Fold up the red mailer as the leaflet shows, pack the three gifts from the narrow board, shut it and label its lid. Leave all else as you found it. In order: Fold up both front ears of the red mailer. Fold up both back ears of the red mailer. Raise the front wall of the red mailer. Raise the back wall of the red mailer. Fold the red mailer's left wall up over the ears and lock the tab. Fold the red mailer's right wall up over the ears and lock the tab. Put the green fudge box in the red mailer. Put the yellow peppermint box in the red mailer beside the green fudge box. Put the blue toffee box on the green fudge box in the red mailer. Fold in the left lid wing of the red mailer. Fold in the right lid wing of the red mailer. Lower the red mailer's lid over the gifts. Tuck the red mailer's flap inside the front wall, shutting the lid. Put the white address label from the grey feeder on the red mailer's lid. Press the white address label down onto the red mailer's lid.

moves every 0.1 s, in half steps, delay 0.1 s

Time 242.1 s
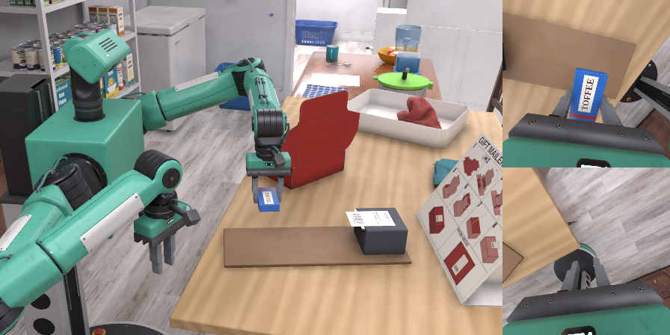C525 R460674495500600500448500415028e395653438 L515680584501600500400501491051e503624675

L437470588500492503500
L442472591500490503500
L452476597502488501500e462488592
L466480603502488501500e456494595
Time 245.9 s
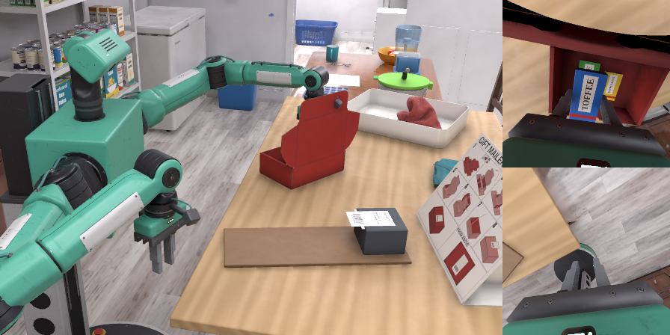C525 R460673495500600500448500415028e395653438 L557686698500600500422500438051e473639738

L499574502
L499568502
L497548500
L496526499
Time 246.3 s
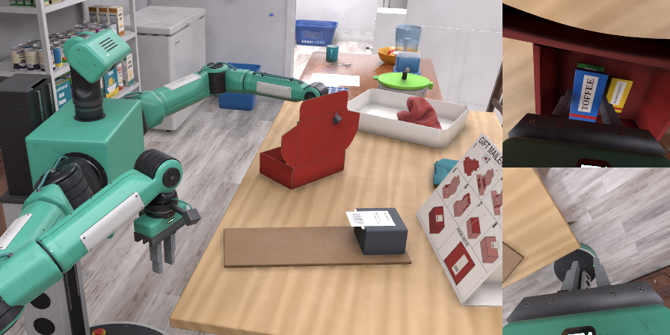C525 R460673495500600500448500415028e395653438 L557701698500600499422499438051e473644739

L498514499e501500498
L497512500500498500511e501500498
L498506499e506500495
L497504500500500500500
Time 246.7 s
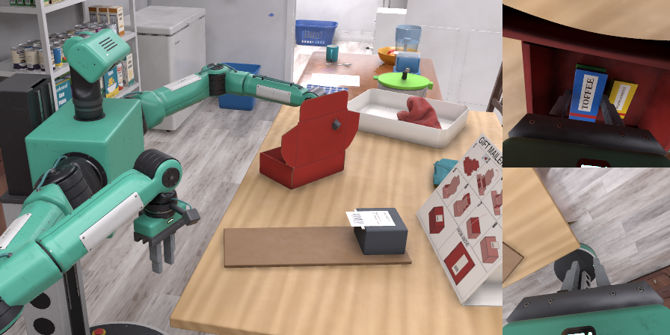C525 R460673495500600500448500415028e395652438 L557705698500600499422499437062e473645739

hold
L499498502
hold
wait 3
L497498500
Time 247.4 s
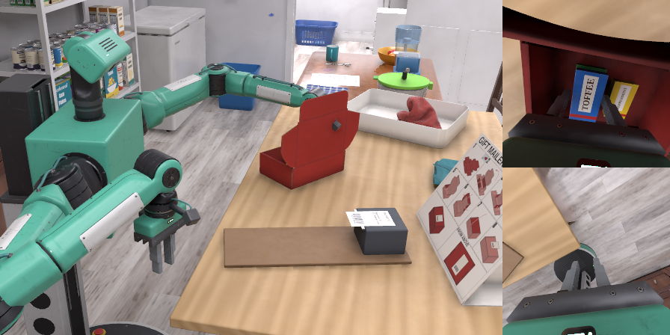C525 R460673495500600500448500415028e395653438 L557705698500600499422499437062e473645739

L496498502
hold
hold
hold
L497454500
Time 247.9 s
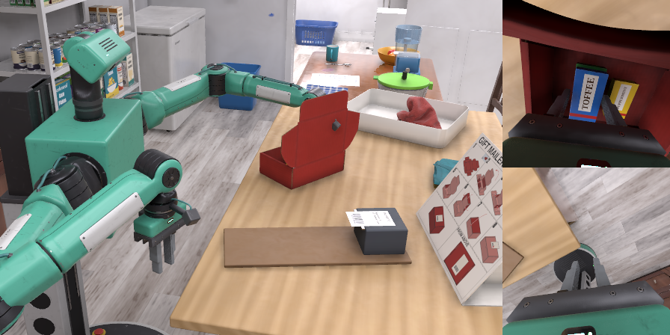C525 R460673495500600500448500415028e395653438 L556705698500600499422499437062e473645739

L496412499
L482394496e492466501
L465406490e481466508
L437430486e470478519
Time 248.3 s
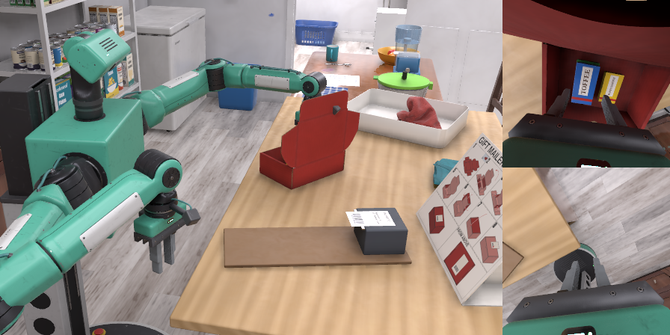C525 R460673495500600500448500415028e395653438 L554689698500600499422500437062e472641739

L415456482e455494531
L402478479e446502537
L396490477
L394498476
